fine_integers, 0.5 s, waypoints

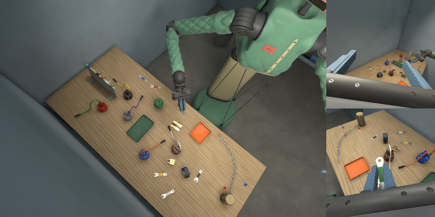R 561 -414 1075, 69 41 -60, 61 -77 18, 13. L 842 262 1397, 28 -96 -7, -96 -27 -6, 110. Camera 1075 -486 2239, -38 -4 -93, -30 95 8
56127,-41378,107530,-25040,-10050,-13285,1331,84181,26219,139672,14488,-11647,14163,11000

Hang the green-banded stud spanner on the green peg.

50801,-59264,107679,-25995,-7879,-15700,6,84223,26201,139647,14477,-11641,14165,11000
